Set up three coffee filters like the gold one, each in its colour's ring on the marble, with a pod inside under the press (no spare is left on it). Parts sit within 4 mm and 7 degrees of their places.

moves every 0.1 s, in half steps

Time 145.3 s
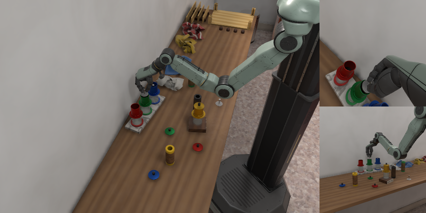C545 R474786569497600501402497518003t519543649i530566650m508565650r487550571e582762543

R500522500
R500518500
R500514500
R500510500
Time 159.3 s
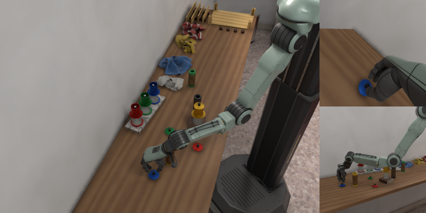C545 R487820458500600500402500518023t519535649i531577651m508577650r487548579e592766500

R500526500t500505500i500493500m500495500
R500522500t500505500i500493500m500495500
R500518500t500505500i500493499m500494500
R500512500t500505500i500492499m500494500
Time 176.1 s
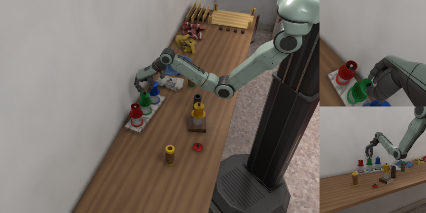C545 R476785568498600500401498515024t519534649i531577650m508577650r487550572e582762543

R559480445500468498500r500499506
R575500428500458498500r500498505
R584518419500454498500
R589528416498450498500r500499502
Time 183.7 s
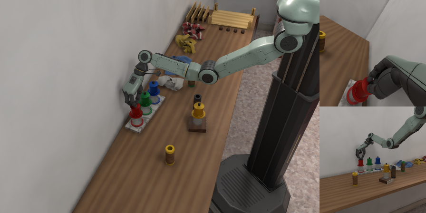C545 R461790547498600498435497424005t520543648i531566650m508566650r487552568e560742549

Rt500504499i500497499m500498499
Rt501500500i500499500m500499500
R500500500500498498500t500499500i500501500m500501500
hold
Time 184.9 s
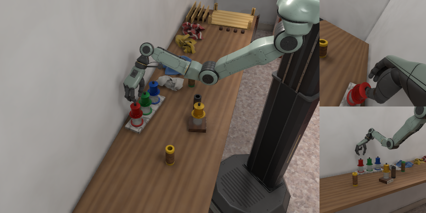C545 R464778546499600499435498424030t520531648i531580650m508581650r487549576e561743548

R559454479r500500502
R565462478500500498500
R563470477
R555476480r500500501
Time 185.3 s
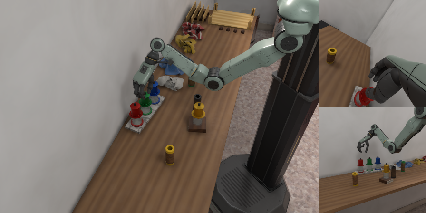C545 R479767540498600499435498424030t520531648i531581650m508581650r487549579e568751545

R538486486500500496500
R521492492
R511496495
hold
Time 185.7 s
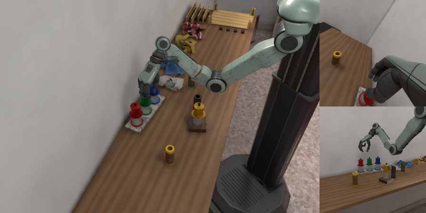C545 R485765538500600500435499424030t520531648i531581650m508581650r487549580e570753544

hold
hold
hold
hold
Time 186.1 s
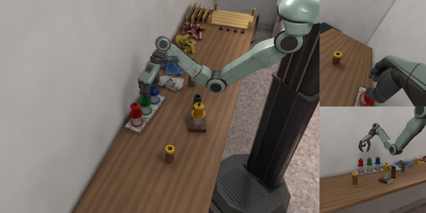C545 R485765538500600500435500424030t520531648i531581650m508581650r487549580e570753544

hold
hold
hold
hold
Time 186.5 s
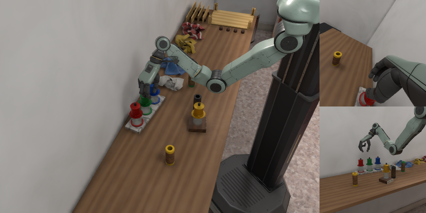C545 R485765538500600499435500424030t520531648i531581650m508581650r487549580e570753544

hold
hold
hold
hold
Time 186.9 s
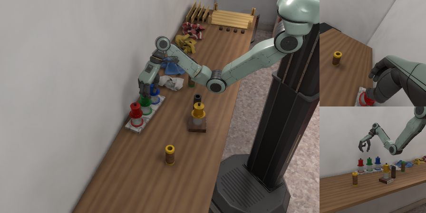C545 R485765538500600499435500424030t520531648i531581650m508581650r487549580e570753544

hold
hold
hold
hold
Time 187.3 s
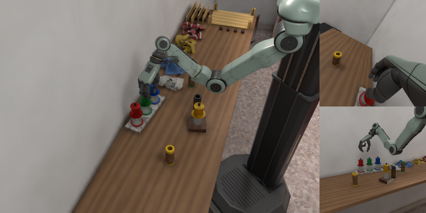C545 R485765538500600499435500424030t520531648i531581650m508581650r487549580e570753544

done
